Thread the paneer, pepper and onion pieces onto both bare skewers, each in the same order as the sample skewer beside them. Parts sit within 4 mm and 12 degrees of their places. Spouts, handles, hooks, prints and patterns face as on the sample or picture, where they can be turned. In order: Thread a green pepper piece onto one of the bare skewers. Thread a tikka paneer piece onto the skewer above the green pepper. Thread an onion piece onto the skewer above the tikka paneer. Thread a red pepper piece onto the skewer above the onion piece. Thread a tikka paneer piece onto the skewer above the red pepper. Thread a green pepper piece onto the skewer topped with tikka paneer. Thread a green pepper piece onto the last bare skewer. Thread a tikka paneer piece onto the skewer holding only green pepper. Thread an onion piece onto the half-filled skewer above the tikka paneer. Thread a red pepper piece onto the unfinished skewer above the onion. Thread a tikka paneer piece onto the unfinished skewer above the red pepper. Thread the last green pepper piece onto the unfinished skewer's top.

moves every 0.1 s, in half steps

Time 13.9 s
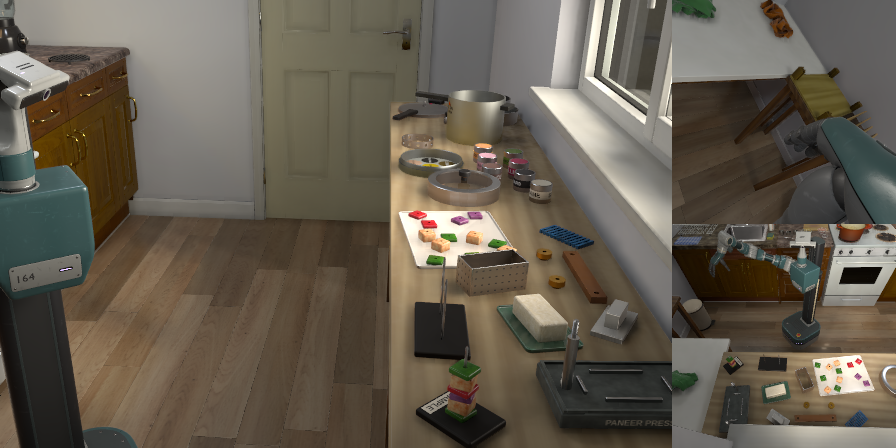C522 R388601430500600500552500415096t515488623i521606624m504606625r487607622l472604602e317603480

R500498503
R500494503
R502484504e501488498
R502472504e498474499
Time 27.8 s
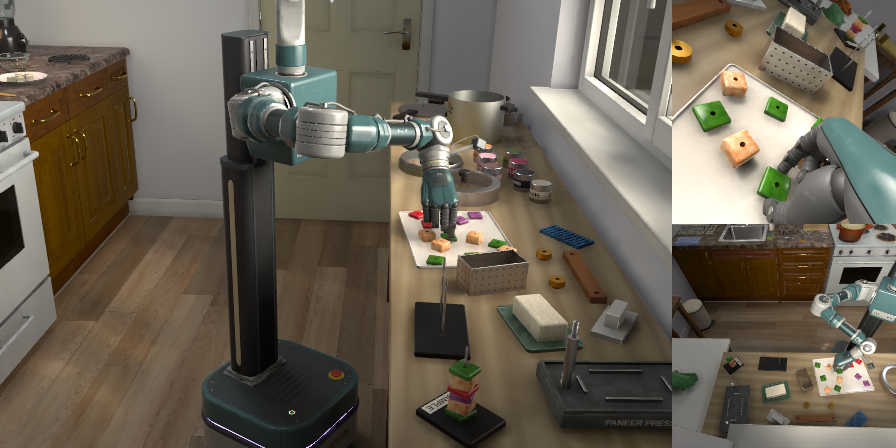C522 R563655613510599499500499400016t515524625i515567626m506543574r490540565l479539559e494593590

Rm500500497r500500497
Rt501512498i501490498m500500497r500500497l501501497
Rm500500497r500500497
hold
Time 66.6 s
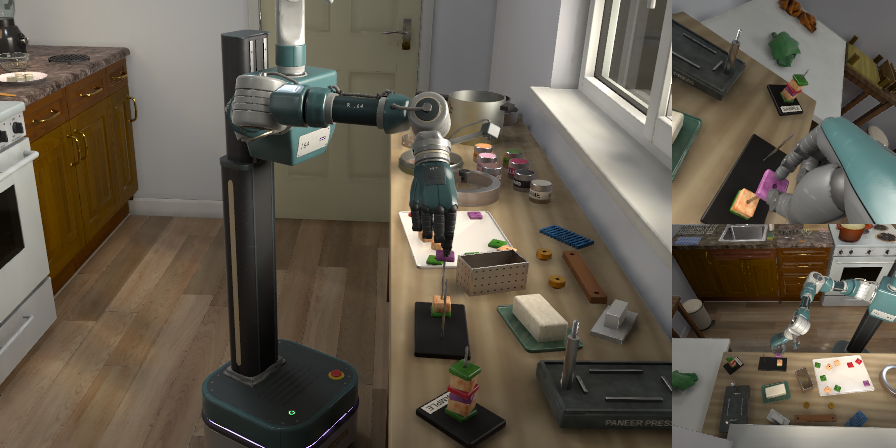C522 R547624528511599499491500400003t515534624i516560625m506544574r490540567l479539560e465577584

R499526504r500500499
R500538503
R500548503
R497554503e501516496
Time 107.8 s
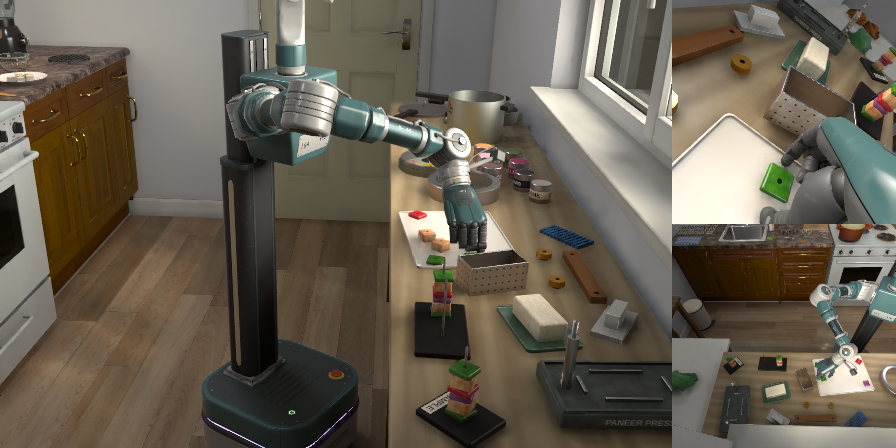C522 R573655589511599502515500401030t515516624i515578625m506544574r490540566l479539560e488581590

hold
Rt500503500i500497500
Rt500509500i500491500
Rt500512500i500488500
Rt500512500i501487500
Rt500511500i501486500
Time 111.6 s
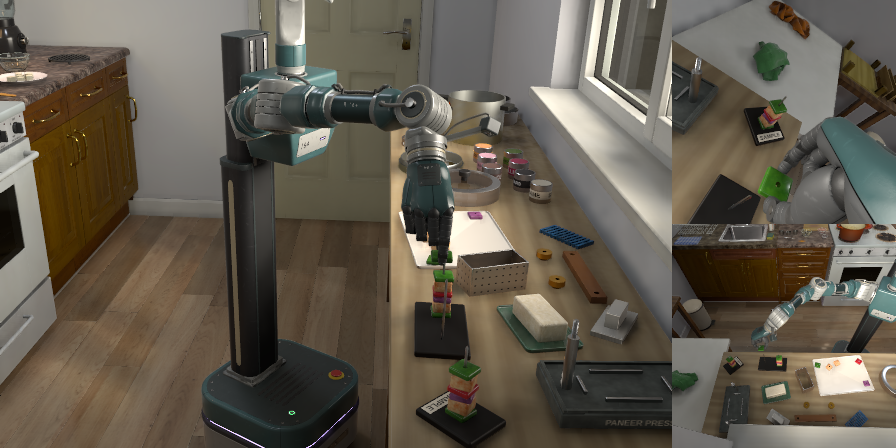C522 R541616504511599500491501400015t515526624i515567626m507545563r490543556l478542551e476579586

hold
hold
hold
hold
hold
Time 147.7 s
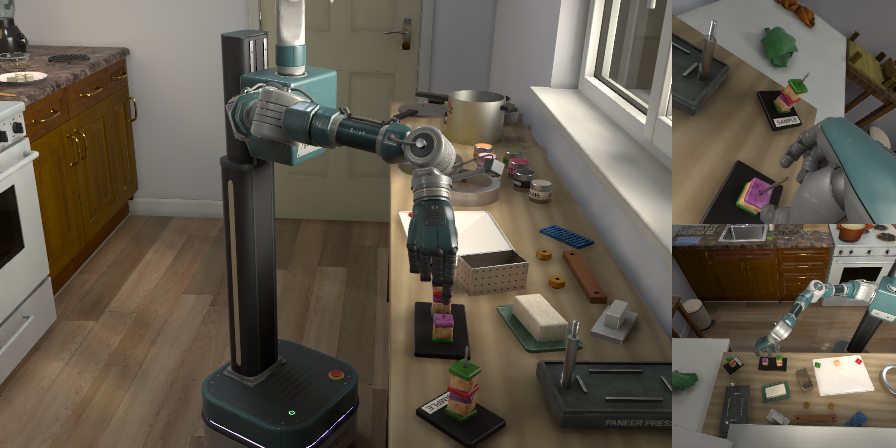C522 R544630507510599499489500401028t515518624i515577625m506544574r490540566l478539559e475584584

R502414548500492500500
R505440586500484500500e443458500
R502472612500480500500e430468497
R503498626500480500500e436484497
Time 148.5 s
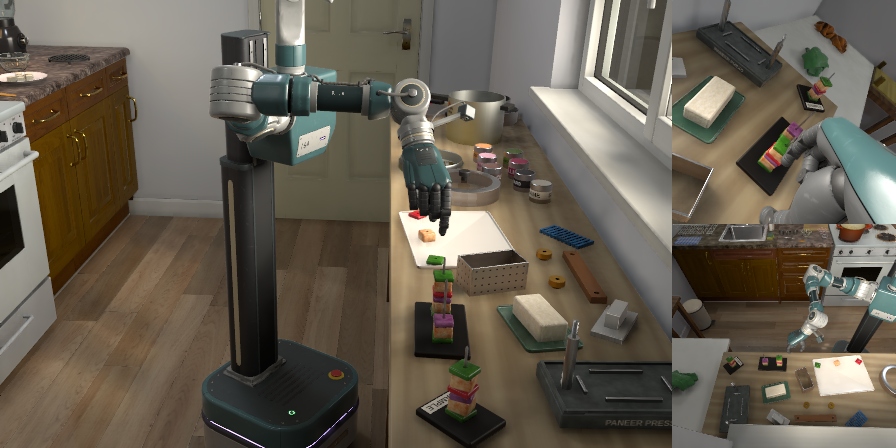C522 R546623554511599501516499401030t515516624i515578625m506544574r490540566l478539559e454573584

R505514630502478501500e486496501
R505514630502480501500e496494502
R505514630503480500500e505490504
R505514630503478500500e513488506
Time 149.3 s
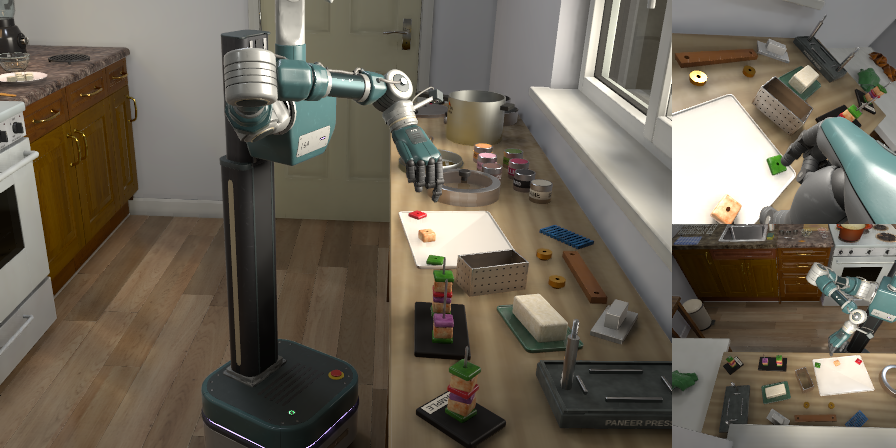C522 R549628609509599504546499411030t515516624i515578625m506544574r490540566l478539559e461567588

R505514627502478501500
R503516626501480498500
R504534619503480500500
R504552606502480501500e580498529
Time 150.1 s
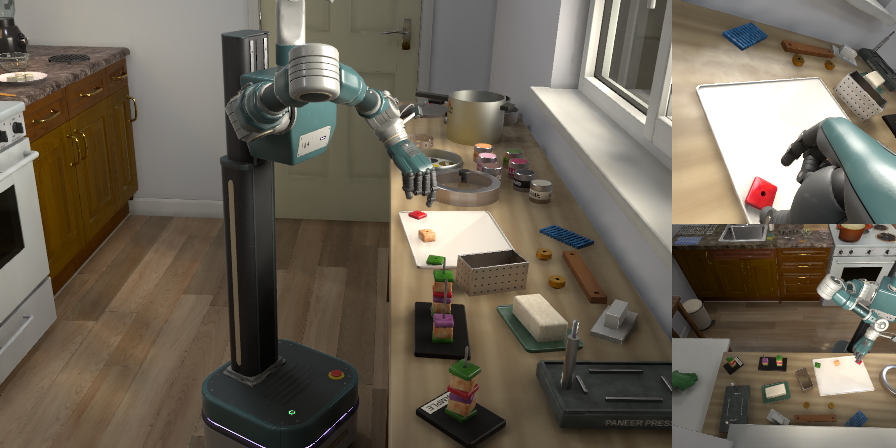C522 R550648646508599506564500424030t515516624i515578625m506544574r490540566l478539559e490566597

R500518510
R499504504
hold
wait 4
R500500500
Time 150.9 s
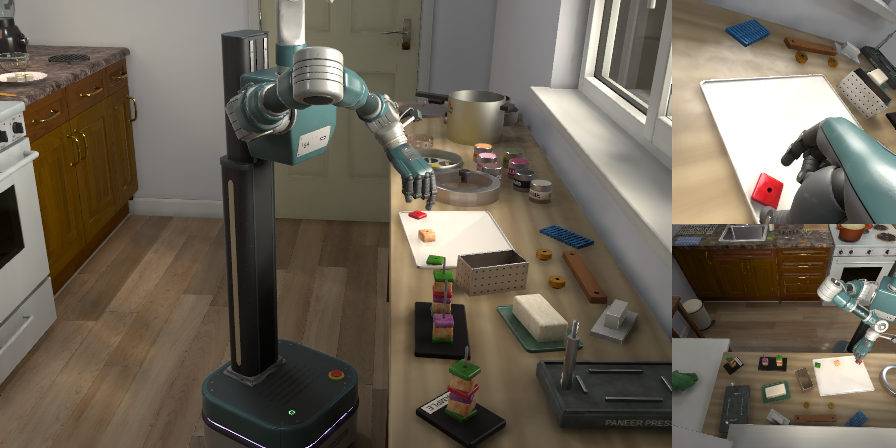C522 R550649646508599506564500424030t515516624i515578625m506544574r490540566l478539559e492567598

hold
hold
R499500504
hold
R500506503500496500500
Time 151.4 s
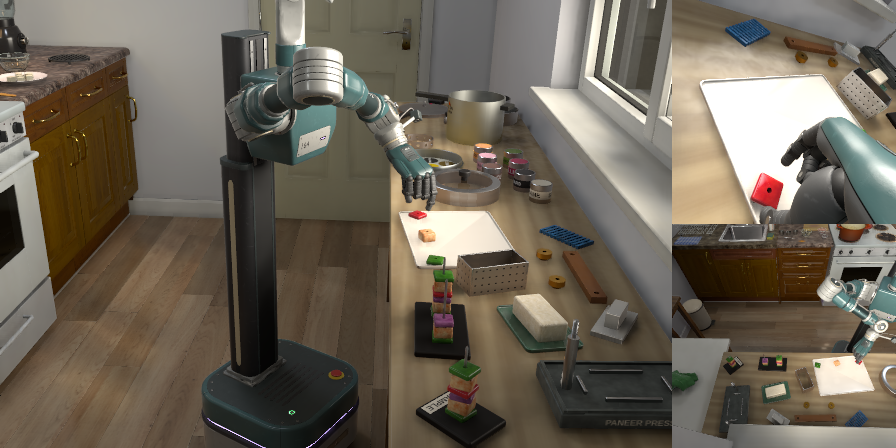C522 R550649646508599506564500423030t515516624i515578625m506544574r490540566l478539559e492568598

R503514500500490500500
R501520498500490500500
R500520500
R502516501
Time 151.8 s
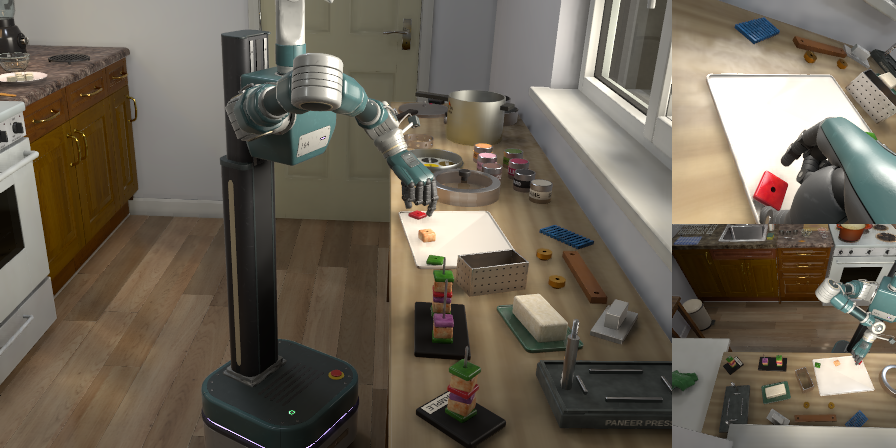C522 R551653645508599507569500427030t515516624i515578625m506544574r490540566l478539559e492570596

R505508497
R508502493
R508502493
R507506495e498500499
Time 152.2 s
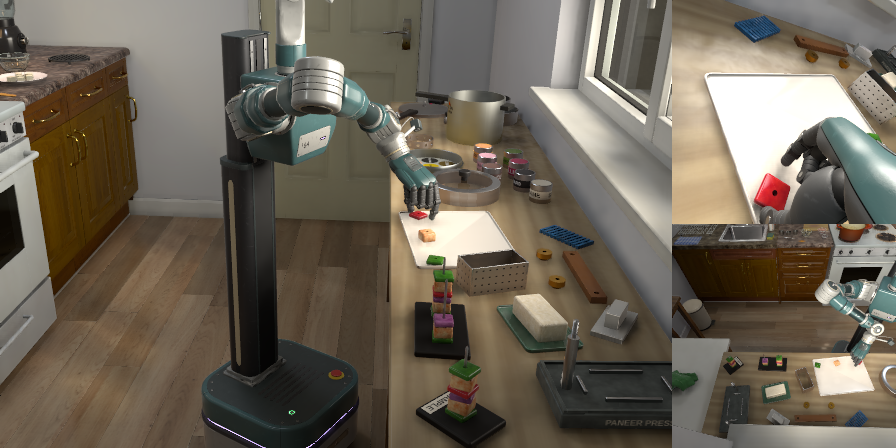C522 R552654644508599507569500427030t515516624i515578625m506544574r490540566l478539559e492572595

R504508498
R502506501
hold
hold
Rt500506500i500494500
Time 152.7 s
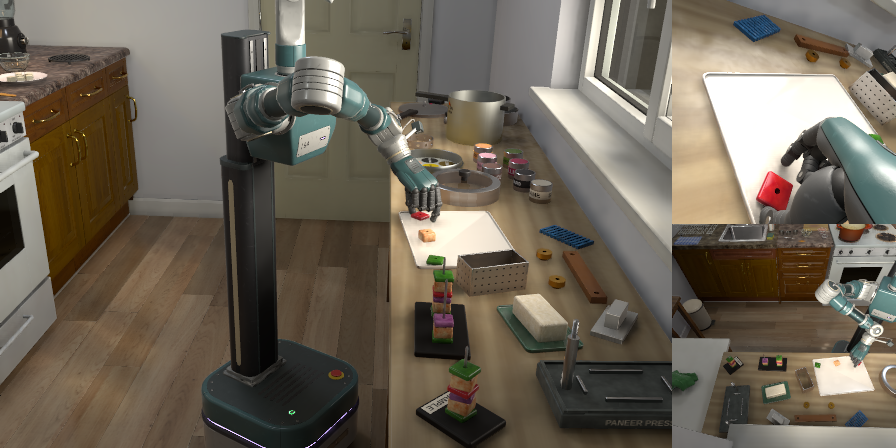C522 R553655643508599507569500427030t515516624i515578625m506544574r490540566l478539559e492572596

Rt500512500i500489500
Rt500513500i500488500
Rt500512500i501487500
Rt500503500i501493500
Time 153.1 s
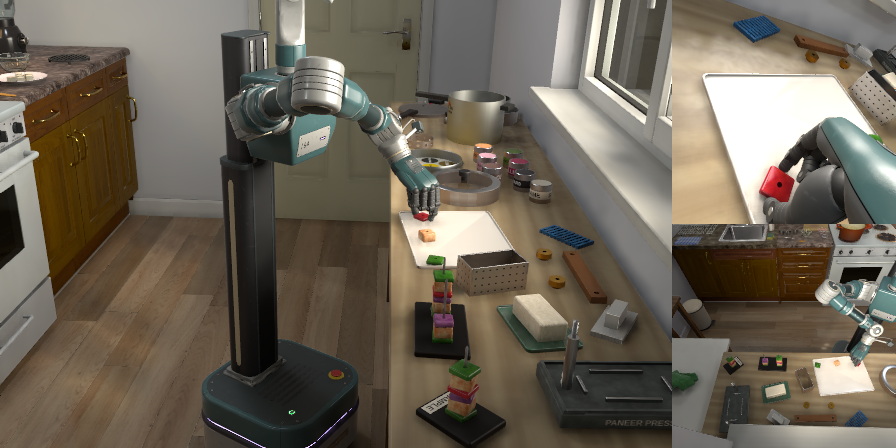C522 R553655643508599507569499427017t515525625i515569626m506544574r490540566l478539559e492572596

Rt500503498i501494498r500500499
R497506503502500501500t501508497i502490496m500500497r500500497l501500497
Rt501510497
Ri501491498m500500497r500500497
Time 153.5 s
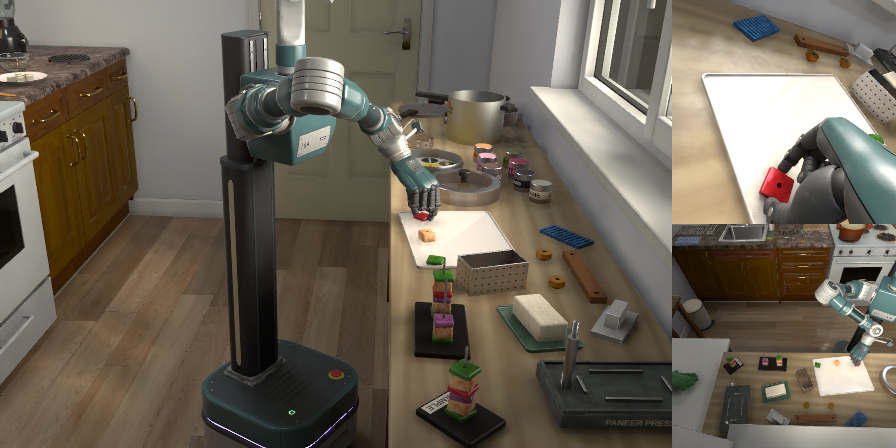C522 R553655643508599507568500427016t515525624i516567625m506544572r490540563l479539557e492572595

Rm500500497r500500497l501501498
Rm500500497l501501498
Rt501510498m500500497r500500497l500500498
Rm500500497l500500498
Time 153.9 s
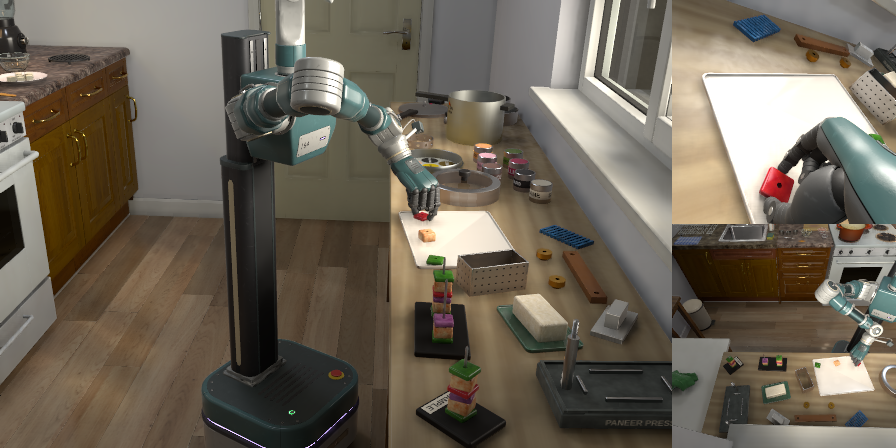C522 R553655643508599507569500427015t515525624i515567625m506544568r490540560l479540555e492572595

R499496504m500500497r500501497l500500498
R499486504
R500466503i501491498m500500497r500501498l500501498
R499448502
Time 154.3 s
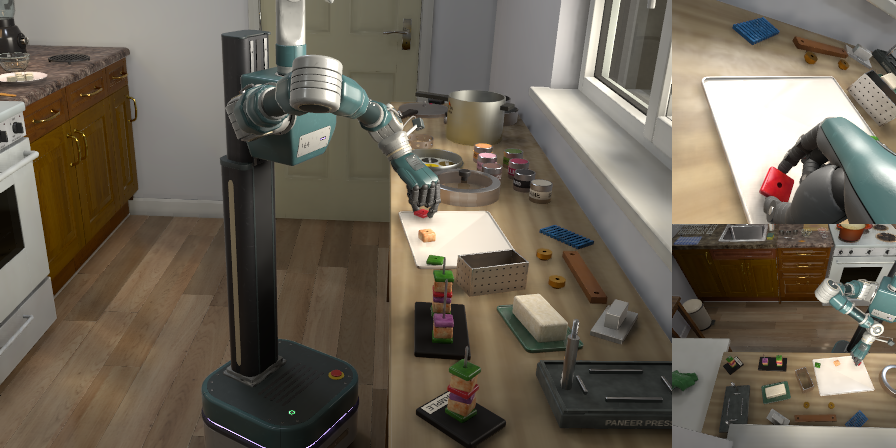C522 R553652643508599508568500427015t515526624i515567625m507544565r490541558l479540552e490570595

R499432502500502500500e471460504
R500414500500508500500m500501499r499501499l500501499e467452509
R499416476499512502500e453462501
R495434437499516502500e434484483
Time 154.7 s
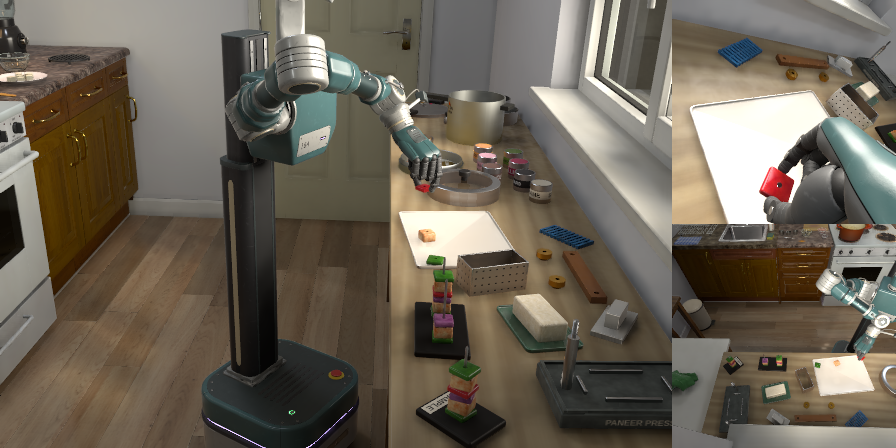C522 R553635641508599507565500424015t515526624i515567625m507545563r490542556l478542551e482561596

R493456404500520500500r500502499e424504469
R491476387500522500500e428518468
R492486383498522499500e434524470
R494488384497520500500e441526475
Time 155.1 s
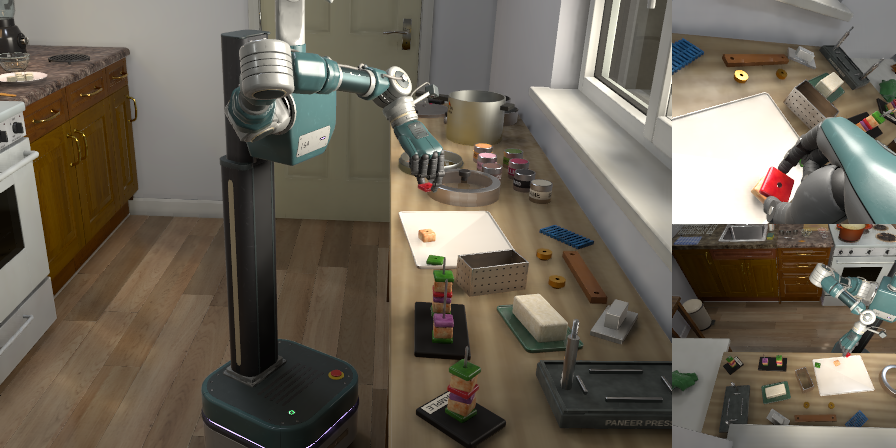C522 R551629617509599506552501415015t515526624i515567625m507545563r490543555l478542551e467564590

R492486386497520500500e448524481
R492486386498522499500e454522483
R492486383498522499500e462520487
R492486383500520500500e472518490
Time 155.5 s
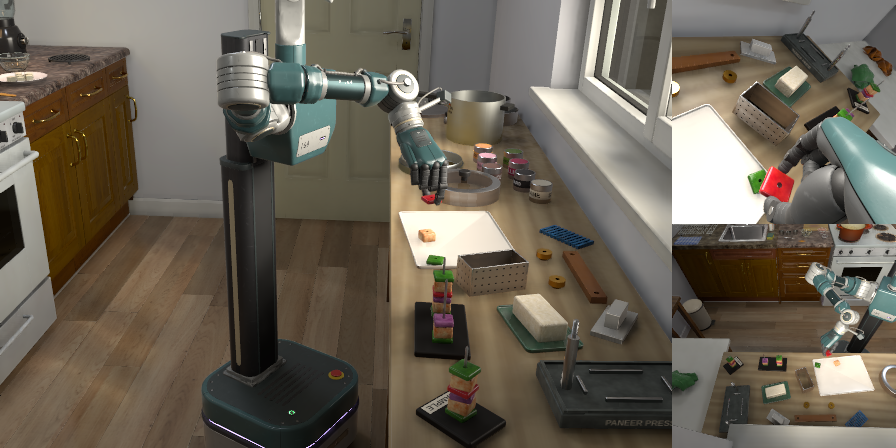C522 R550626591510599505538500407015t515526624i515567625m507545563r490543555l478542551e457569586

R492486386499520502500e481516492
R492486386497522500500e489514494
R491488384497522500500e495512496
R491486384498522499500e503510497
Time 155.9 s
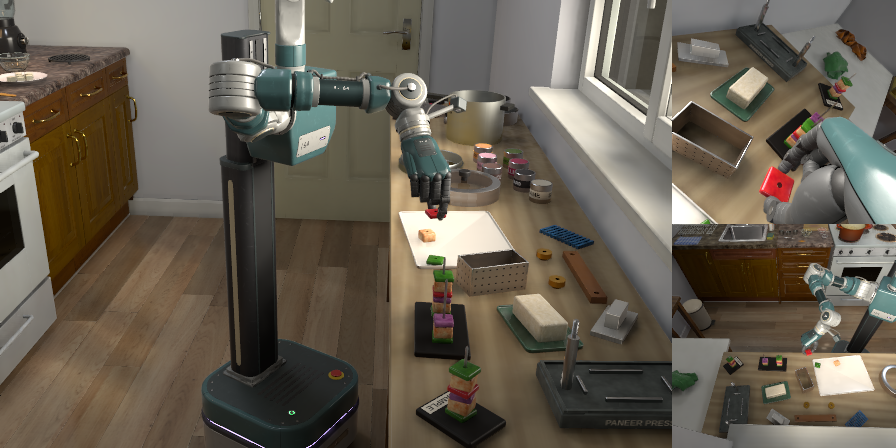C522 R548623565510599503523501403015t515526624i515567625m507545563r490543555l478542551e454571585

R492486386498520499500e514510496
R494486384498520499500e523506498
R494486384497522500500
R492486386497522500500
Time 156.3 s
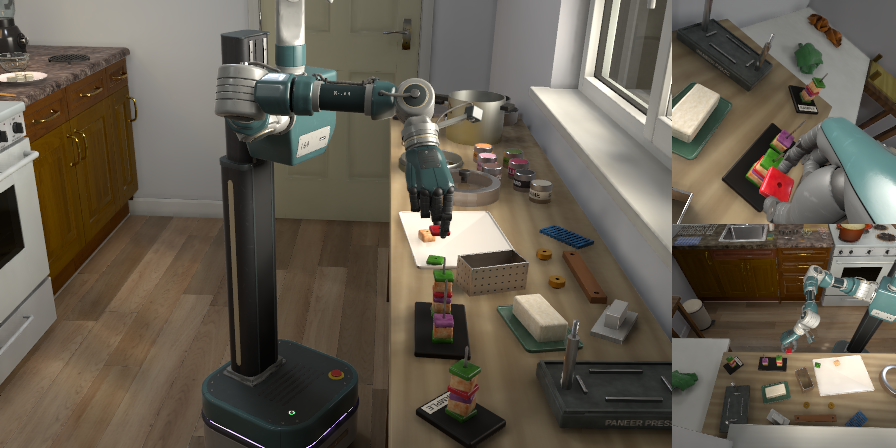C522 R546621538510599502507501400015t515526624i515567625m507545563r490543555l478542551e458573585

R495488393498520499500
R495494401498518499500
R496500417497514500500
R497506433497512500500
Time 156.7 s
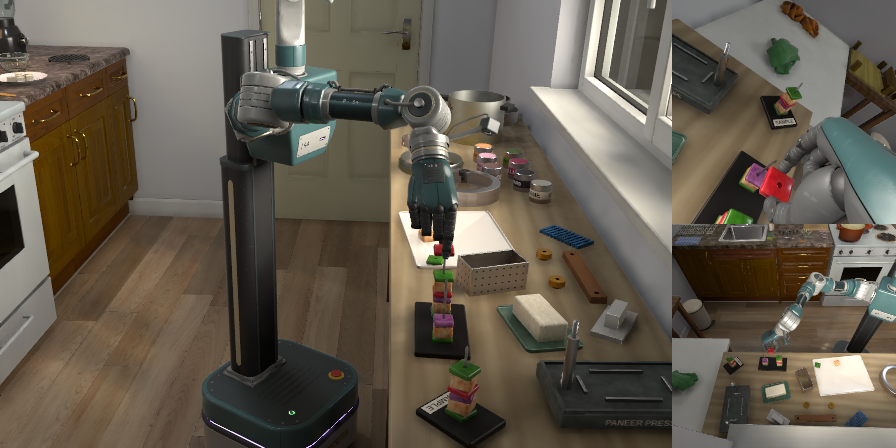C522 R544620516510599500493501400015t515526624i515567625m507545563r490543555l478542551e469577585

R501506452498508499500
R500508469498504499500
R498506483
hold
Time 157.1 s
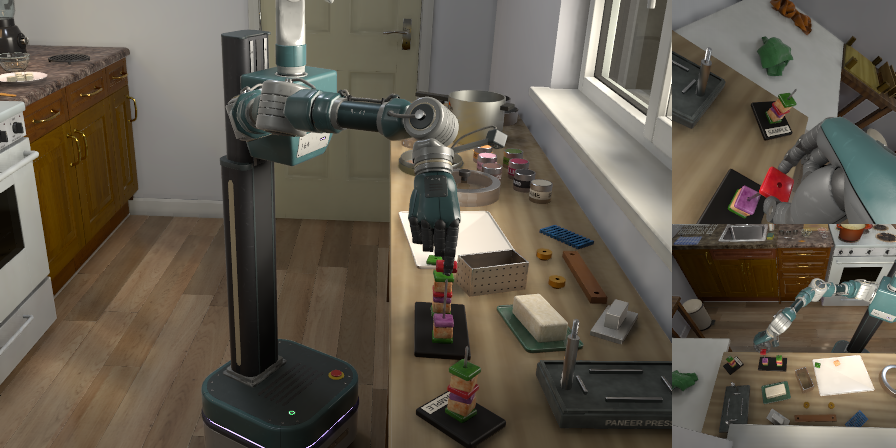C522 R544622507510599500489501401015t515526624i515567625m507545563r490543555l478542551e477580586

R501498506497500500500
R501498506
hold
R500502503
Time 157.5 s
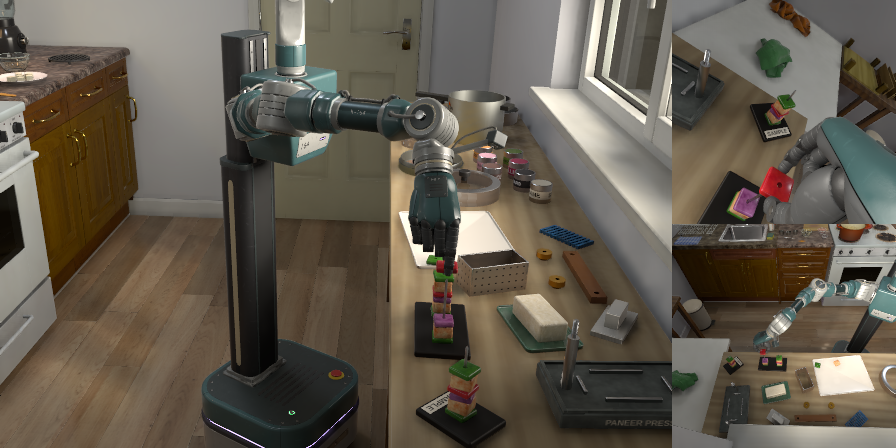C522 R544622507510599499489500401015t515526624i515567625m507545563r490543555l478542551e477580586

R502508504
R502512504e509504502
R501512506
R501510506
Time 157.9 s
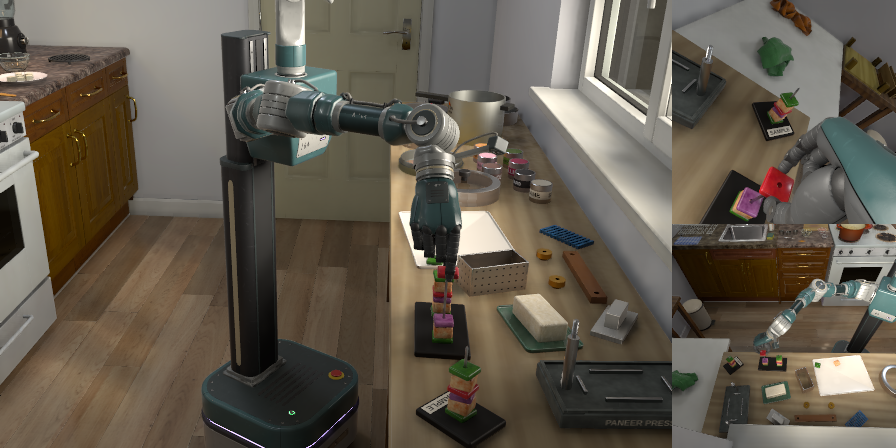C522 R545624507510599499490500401015t515526624i515567625m507545563r490543555l478542551e477580586

R497510503
R497508503
R499506504
R499506504
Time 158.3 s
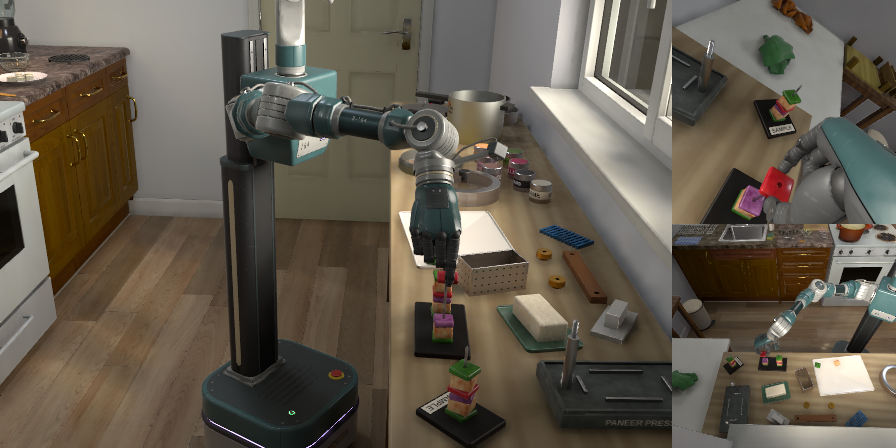C522 R545626507510599499489500401015t515526624i515567625m507545563r490543555l478542551e477581585

R499506504
hold
R497504503
hold
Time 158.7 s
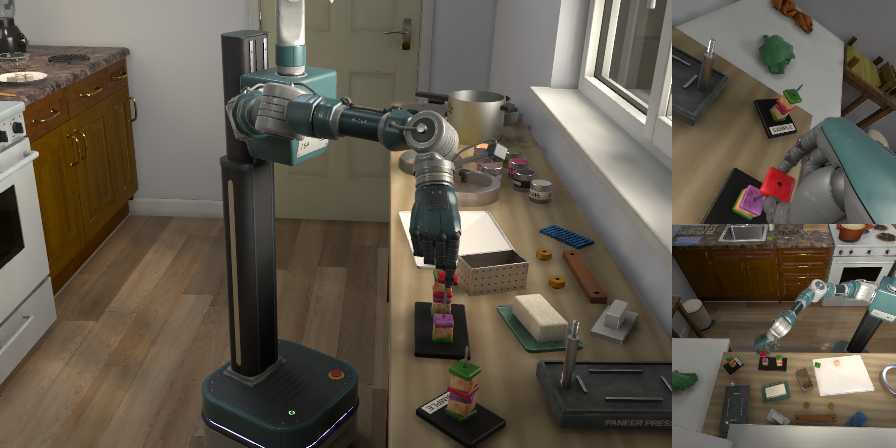C522 R545627507511599498489500401015t515526624i515567625m507545563r490543555l478542551e477582585

hold
Rt501505499i501495499
R499502504t499500500i500499500
R499498504t500499500i500501500
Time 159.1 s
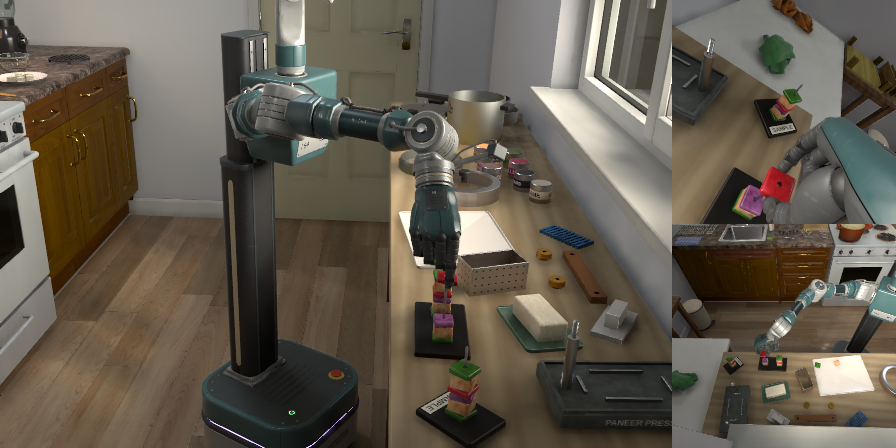C522 R545627507510599499489500401017t515525624i515568625m507545563r490543555l478542551e477582585

R499496504t500498500i500502500
R499490504
R499484504t500499500i500501500
R499480504
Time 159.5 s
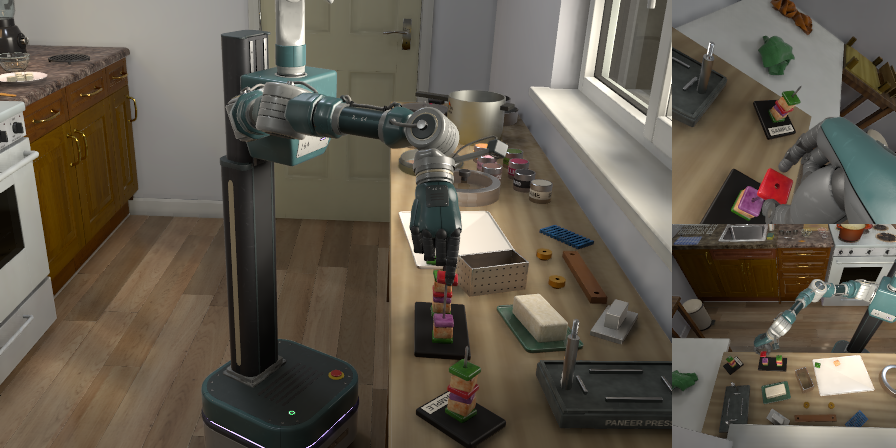C522 R545625507510599499489500401019t515523624i515570625m507545563r490543555l478542551e477581585

R499484504i500501500m500499503r500499502l500499501
R499490504m500499506r500496503l501497503
Rt500499500i500501500r500499505l501498505
Rm500500506r500499504
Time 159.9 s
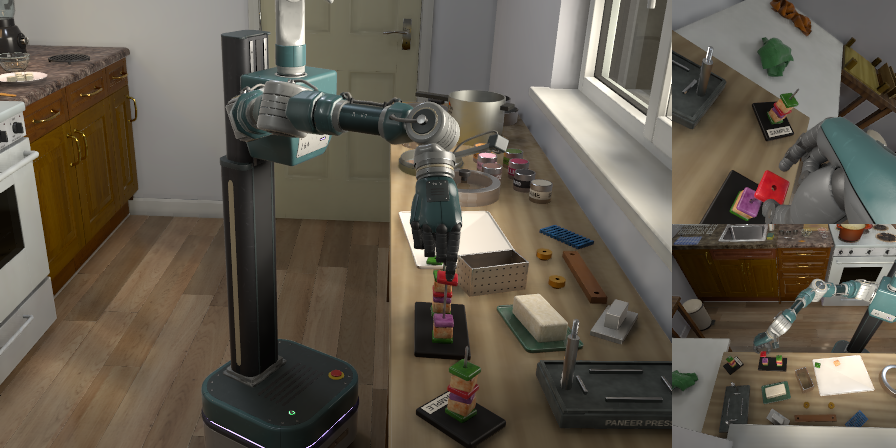C522 R545623507510599499489500401020t515523624i515571625m507544568r490541560l479539555e477580586

Rm500500506r500500506l500500502
Rm500500502l500501503
Rm500500502r500500504
R496498505m500500502l500500502
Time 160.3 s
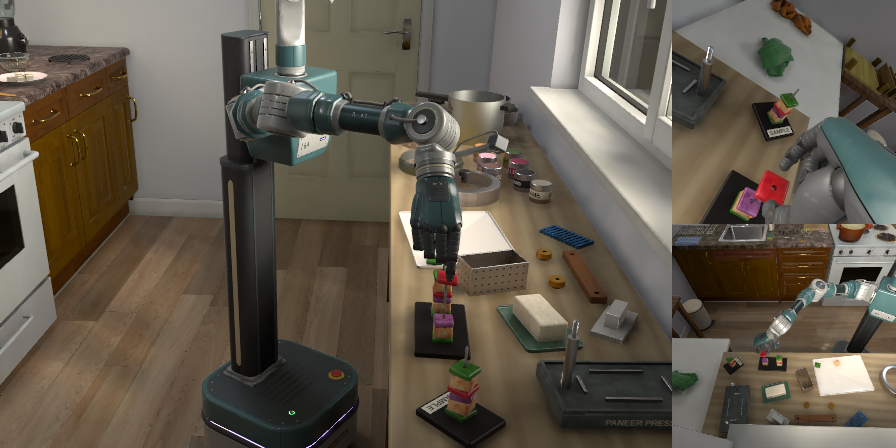C522 R545623507510599499489500401020t515522624i515571625m507544573r490540565l478540558e477580586

hold
Rl501500501
Rl501500501
hold
Rl500499501
Rt500505500i500495500
R498498506t500510500i501489500
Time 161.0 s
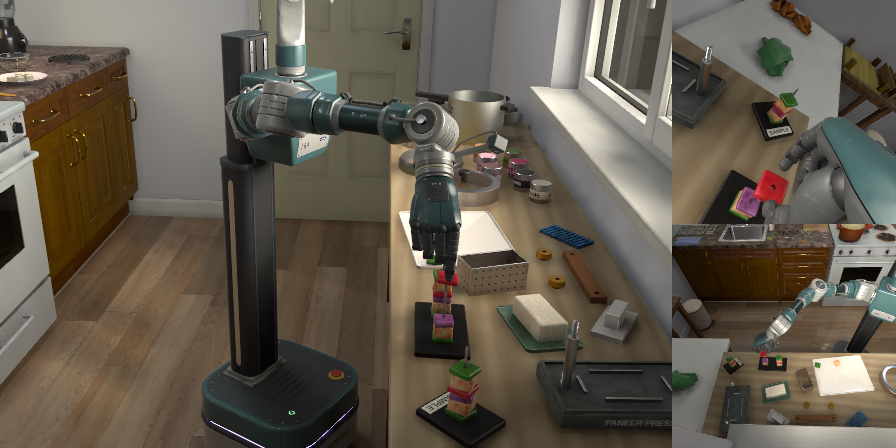C522 R545623507510599499489500401019t515523624i515570625m507544574r490540566l479539560e477580586

R496498505500502500500t499508500i500492500
Rt500504500i500495499m500500499r500500499l500500499
Rt500499500i500498500m499500500r500499500l501500500
Rt500502500i500498500
Rt500501500i500499500
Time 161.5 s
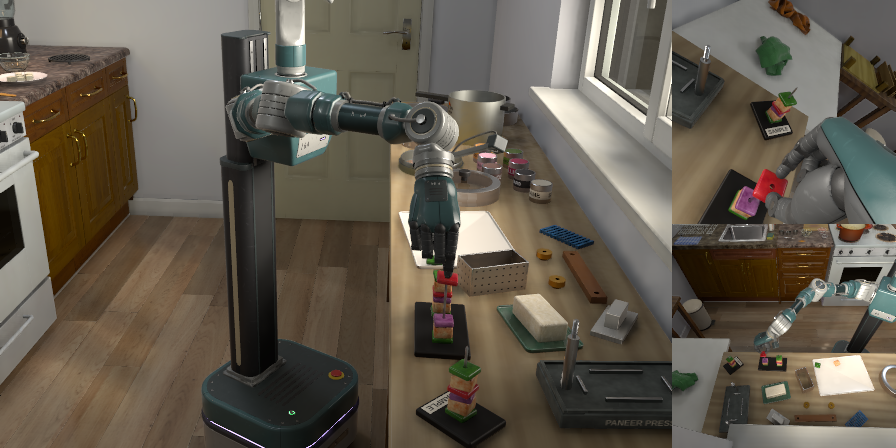C522 R544623507510599499489500401007t515530624i516561625m506544574r490540566l479539560e477580586

Rt501506499i501495499m500500499r500501499l500501499
Rt500500501i499500500m501500500r500501500l500501500
R499500504t500503499i500497499r500500499
R499504504t500499500i500501500m500500501r500500501l500500501
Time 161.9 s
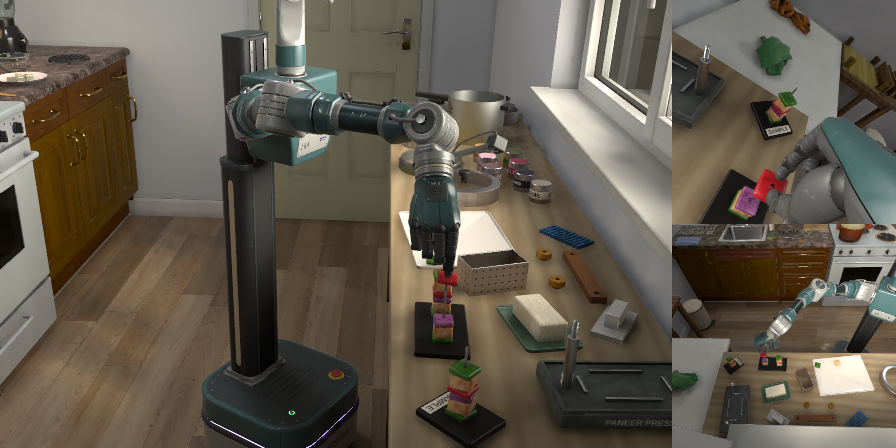C522 R544623507510599499489500401003t515533624i516559625m507544574r490540566l479540559e477580586

R499508504t500501500i500501500
R499512504t500499501
R499522504
R499536504m500500499r500500499l500500499
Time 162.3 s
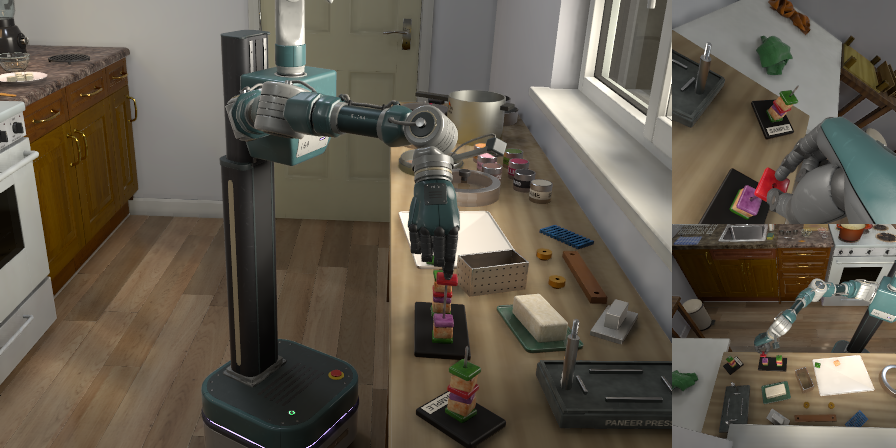C522 R544625507511599498488499401002t515534624i516559625m506544574r490540566l479539560e476581585

R499548504
R499556502m500500498r500500498
R499558502t500499500l500500499e501520496
R499554504
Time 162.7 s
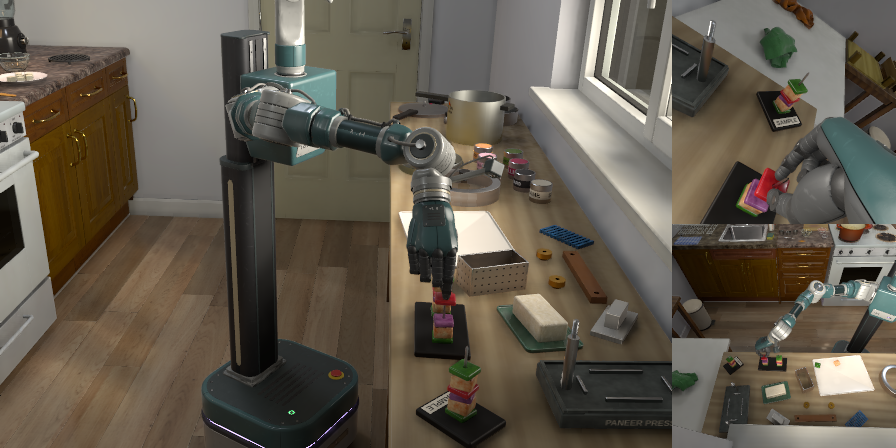C522 R544635507511599498488500401002t515534624i516558624m506544573r490540565l478539559e475585584

R499544504
R499532504
R499522504
R499516504
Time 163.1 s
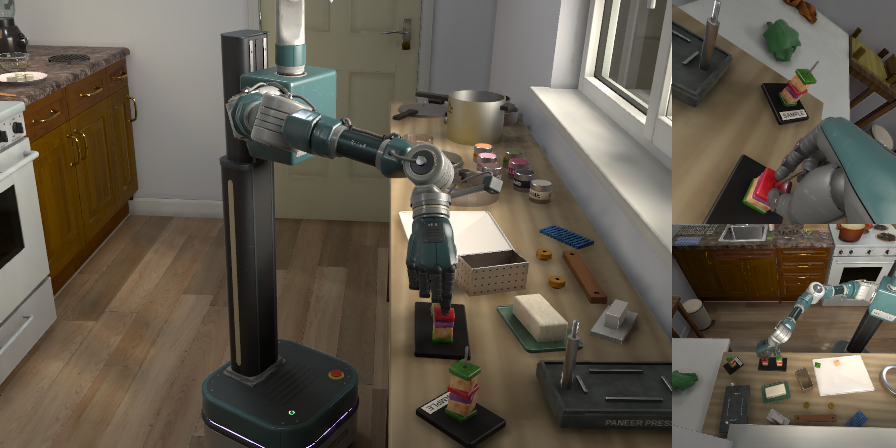C522 R544641507511599498488500401002t515534624i516558624m506544572r490540564l478539558e475587584

R499512504
hold
hold
R499502504t501498500i500502501l501500500
R499492504t500492500i499509501m500500501r500500501
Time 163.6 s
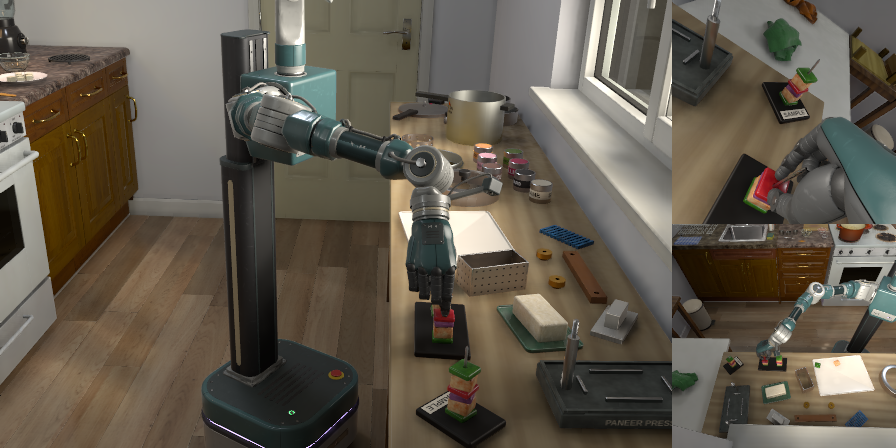C522 R544641507510599498488500401002t515534624i516558625m506544572r490540564l478540558e475587583

R499470504t500485501i499517501l500500501
R501446506t500484500i499517500m500500502r500500502
R500422510
R499412520500498500500e502464510
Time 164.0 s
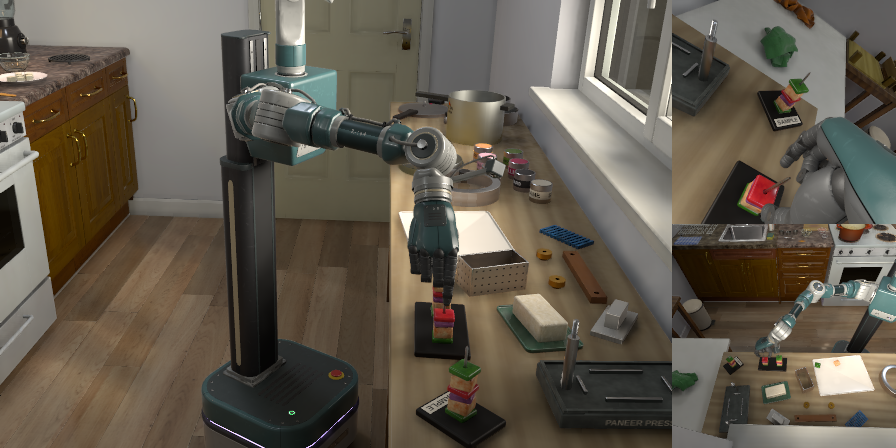C522 R544631507510599499489500401028t515517624i515577625m506544574r490540566l478540559e475583584

R501424552500494500500e474456507
R505452589500488500500e448460501
R504482612500486500500
R507504619500486500500
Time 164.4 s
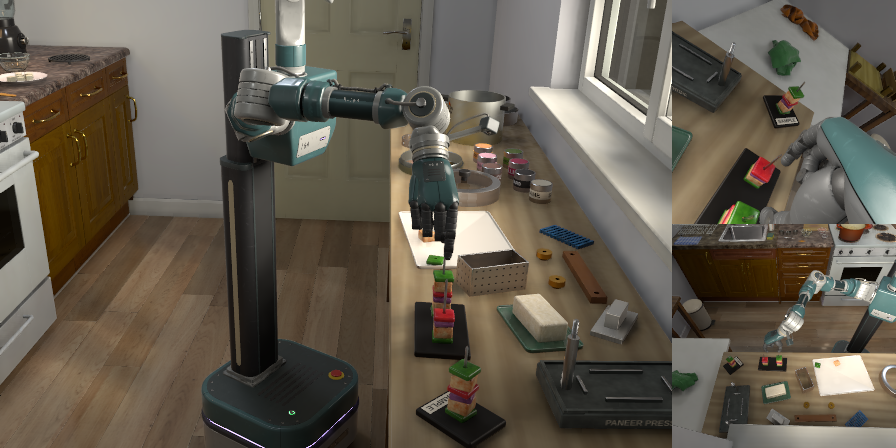C522 R545620524511599499496500400030t515516624i515578625m506544575r490540566l478540559e465574585

R507514622500486500500
R507516622502484501500e467492499
R508516623502484501500e477490502
R508516623503486500500e487492503
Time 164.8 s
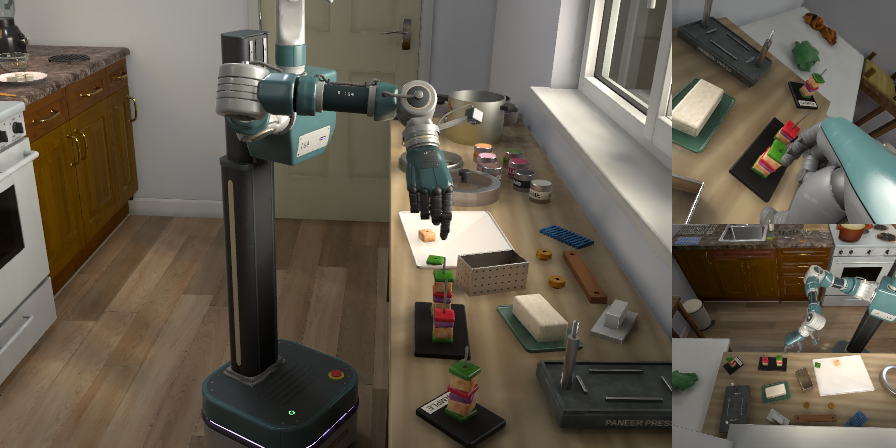C522 R547623550511599500507499400030t515516624i515578625m506544575r490540566l478540559e457572585

R508516623503486500500e496494502
R507516622502486501500e505492504
R508514623502484501500e512490504
R508514623502484501500e521488506
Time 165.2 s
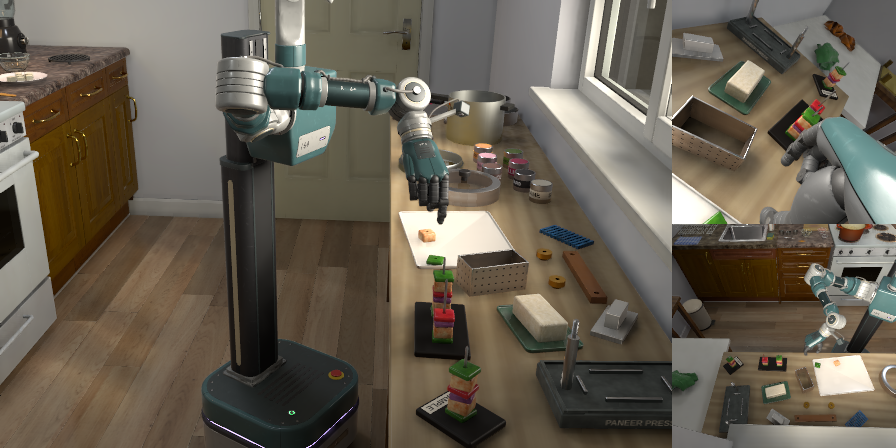C522 R549626576510599501518499402030t515516624i515578625m506544575r490540566l478540559e458570586

R508516620502486501500e531486510
R508522617501486498500e535488511
R507538609501486498500e542496508
R504556596502486501500e551506508
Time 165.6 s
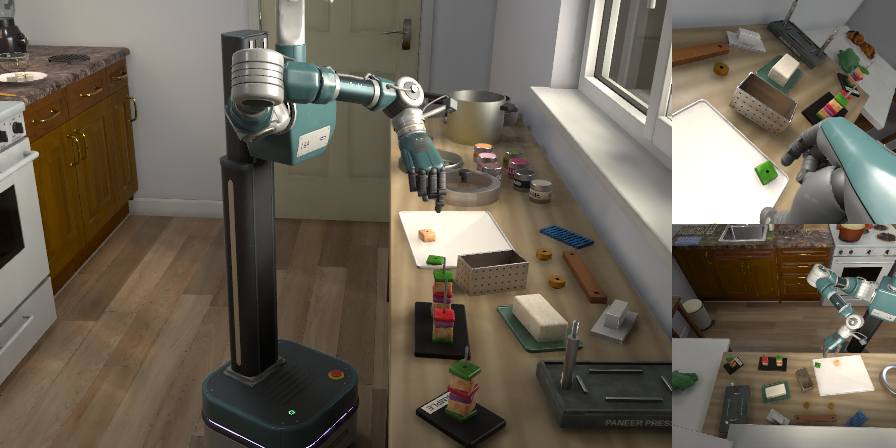C522 R551632601511599502528499404030t515516624i515578625m506544575r490540566l478540559e466567588

R504566571502488501500e546514504
R503564547503492500500e536518501
R500550528e525520497
R499536517500498500500
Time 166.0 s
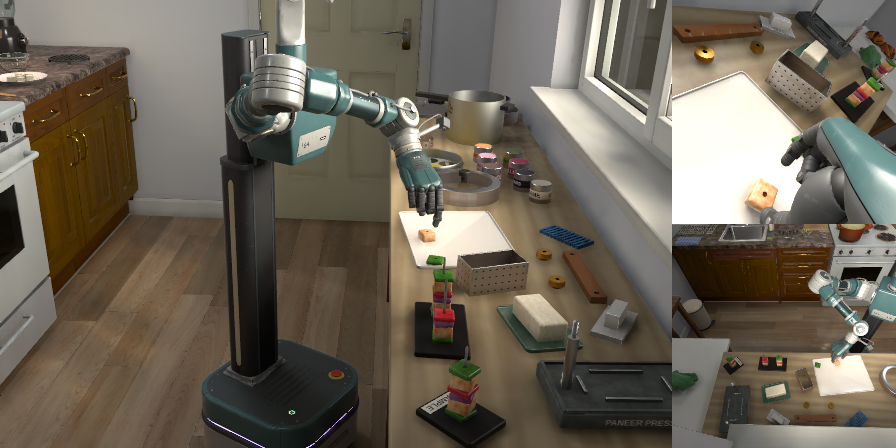C522 R552645612510599504534500406030t515516624i515578625m506544575r490540566l478540559e474570589

R499518507
hold
R500498503
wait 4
R500500500
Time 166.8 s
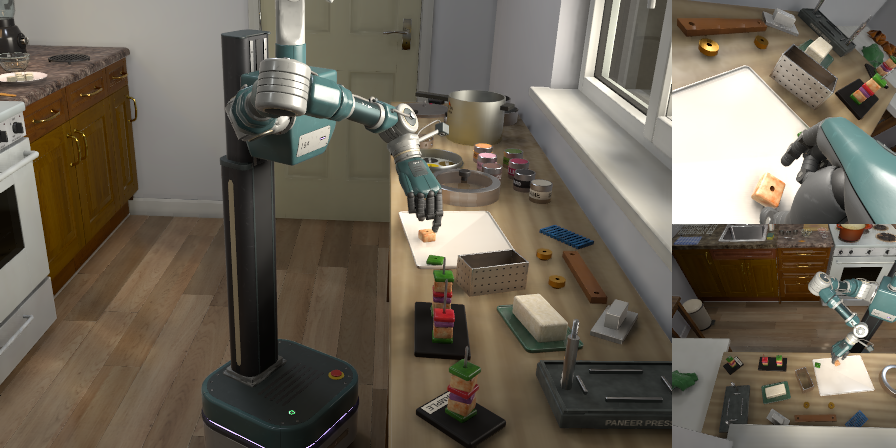C522 R552648613510599504535500406030t515516624i515578625m506544575r490540566l478540559e476571589

hold
hold
hold
R499506504
R499514504
